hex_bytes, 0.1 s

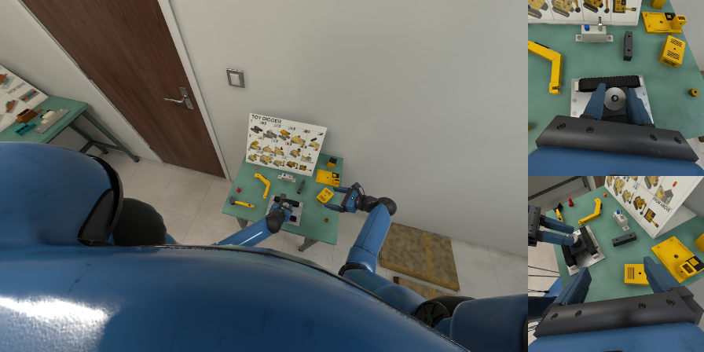R 329 794 333, -62 64 45, 59 0 81, 94. L 113 859 318, 36 71 61, 86 0 -51, 38. Base. Camera 933, 0 87 49, 100 0 0

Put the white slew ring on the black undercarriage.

8008008008008008000007E97FF816800800800B10800800800
